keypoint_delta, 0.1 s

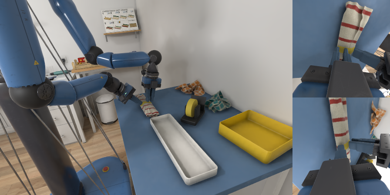R -73 360 721, 63 73 26, 67 -69 28, 0. L -17 356 739, -20 98 -7, -92 -21 -34, 15. Base. Camera 397, -4 42 91, 100 10 0

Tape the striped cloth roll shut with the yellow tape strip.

R498491496484513497506494506 L499488501504502502504501502 B500500500
